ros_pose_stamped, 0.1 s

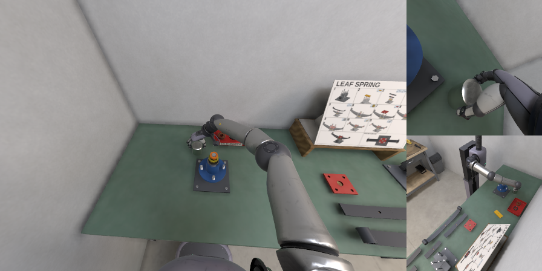R 571 72 47, 0 0 -100, -3 100 0, 62, tips 12 2 104, 20 76 105, 6 77 106, -8 34 55. Base. Head 4 49. Camera 130 5 644, 66 5 -75, 7 -100 0
pose: {position: {x: 0.5708, y: 0.0717, z: 0.0469}, orientation: {x: -0.014, y: 1.000, z: -0.001, w: 0.002}}
gripper: {position: 0.0620}
thumb: {thumb_x: 0.0123, thumb_y: 0.0021, thumb_z: 0.1044}
index: {index_x: 0.0202, index_y: 0.0764, index_z: 0.1053}
middle: {middle_x: 0.0055, middle_y: 0.0771, middle_z: 0.1056}
ring: {ring_x: -0.0080, ring_y: 0.0339, ring_z: 0.0550}
base: {forward: 0.0000, left: 0.0000, turn_left: 0.000}
head: {pan: 0.075, tilt: 0.849}

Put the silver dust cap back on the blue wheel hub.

pose: {position: {x: 0.5708, y: 0.0714, z: 0.0461}, orientation: {x: -0.014, y: 1.000, z: -0.002, w: 0.002}}
gripper: {position: 0.0538}
thumb: {thumb_x: 0.0123, thumb_y: 0.0069, thumb_z: 0.1044}
index: {index_x: 0.0202, index_y: 0.0715, index_z: 0.1054}
middle: {middle_x: 0.0055, middle_y: 0.0722, middle_z: 0.1056}
ring: {ring_x: -0.0080, ring_y: 0.0337, ring_z: 0.0547}
base: {forward: 0.0000, left: -0.0002, turn_left: 0.000}
